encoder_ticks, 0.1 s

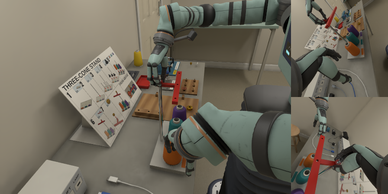R joints 84 27 -60 90 101 -73 35, 458 108 285, -10 7 -99, 43 90 3, 11, tips 13 26 105, 20 50 105, 5 50 105. L joints 77 108 -95 129 116 -32 -19, 360 323 202, 0 0 -100, -65 76 0, 62, tips 13 -2 105, 20 -77 106, 5 -76 105. Torso joints 301. Base. Camera 325 627 587, 28 -78 -55, -95 -29 -7
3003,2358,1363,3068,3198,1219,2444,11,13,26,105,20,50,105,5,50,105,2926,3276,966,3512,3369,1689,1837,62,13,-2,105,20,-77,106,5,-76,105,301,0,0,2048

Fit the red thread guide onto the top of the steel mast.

3003,2358,1363,3067,3198,1219,2444,14,13,24,105,20,52,105,5,52,105,2927,3276,966,3512,3369,1689,1837,62,13,-2,105,20,-77,106,5,-76,105,301,0,0,2048
